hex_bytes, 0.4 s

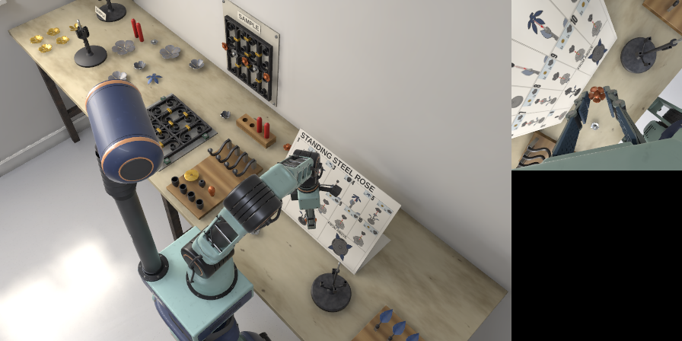R 165 1285 788, 14 99 0, 2 0 -100, 34. Base. Camera 1468, 0 80 60, 100 0 0

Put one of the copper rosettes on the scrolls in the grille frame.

800800800800800800D1E792918800
